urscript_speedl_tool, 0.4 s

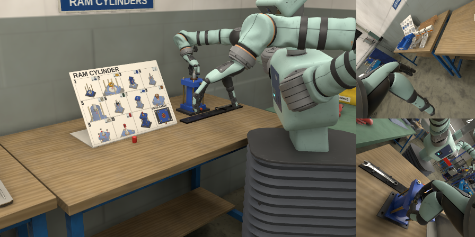R 82 420 1814, 1 100 0, 47 0 -88, 3, tips 16 27 90, 16 49 91, 6 37 55. L 93 267 855, 0 100 0, 96 0 26, 81, tips 13 10 103, 18 -89 104, 3 -90 105. Base. Camera 576, 0 33 94, 100 -1 0

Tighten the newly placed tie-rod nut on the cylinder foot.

speedl(in_tool([-0.001, -0.001, 0.000, 0.00, 0.00, 0.09]), a=5) # right
rq_move(252) # right
set_thumb([-0.001, -0.004, 0.000]) # right
set_index([-0.003, 0.007, 0.001]) # right
set_middle([0.000, 0.001, 0.004]) # right
speedl(in_tool([0.001, 0.001, -0.001, 0.00, 0.00, 0.00]), a=5) # left
rq_move(0) # left
set_thumb([0.000, 0.000, 0.000]) # left
set_index([0.000, 0.000, 0.000]) # left
set_middle([0.000, 0.000, 0.000]) # left
set_base([0.000, 0.000, 0.002])
